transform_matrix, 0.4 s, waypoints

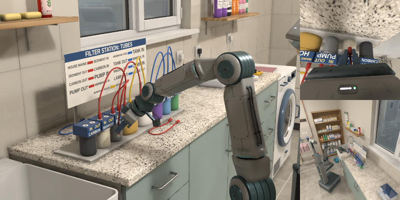R 471 -397 1000, 59 -37 -72, 39 91 -15, 13. Base. Camera 420 1108 1523, -5 -96 -26, -100 5 -2
matrix: -0.708 0.394 0.586 0.471 0.195 0.907 -0.374 -0.397 -0.678 -0.151 -0.719 1.000; gripper: 0.013
base: 0.000 0.000 0.000

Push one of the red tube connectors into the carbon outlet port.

matrix: -0.700 0.502 0.507 0.516 0.370 0.863 -0.345 -0.369 -0.611 -0.054 -0.790 1.086; gripper: 0.000
